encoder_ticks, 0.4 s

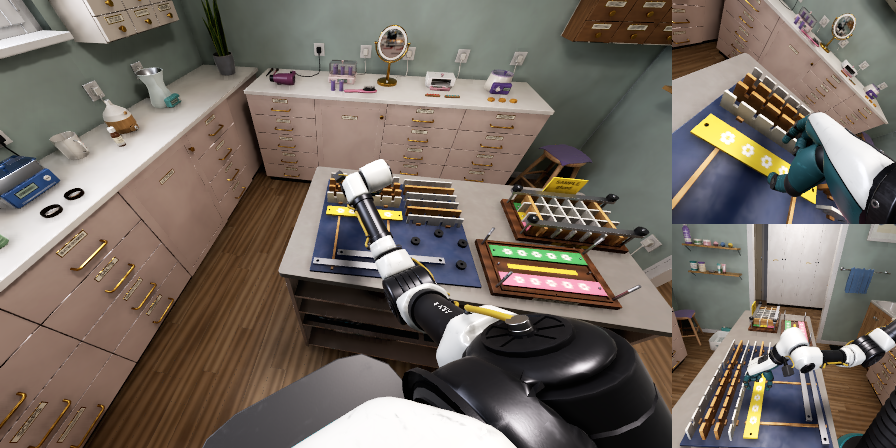R joints 31 16 75 -3 -72 28, 589 -407 86, 3 -1 -100, 85 -53 3, 33, tips 15 14 124, 15 80 125, 6 43 75, -10 40 67, -22 39 60. Torso joints 433. Base. Head -26 48. Camera 64 -39 674, 60 -29 -75, -44 -90 0
2396,2229,2904,2009,1233,2367,33,15,14,124,15,80,125,6,43,75,-10,40,67,-22,39,60,433,0,0,2048,1753,2594

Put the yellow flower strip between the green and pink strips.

2388,2219,2832,1996,1310,2381,33,15,13,124,15,80,125,6,43,75,-10,40,67,-21,39,60,433,0,0,2048,1754,2594
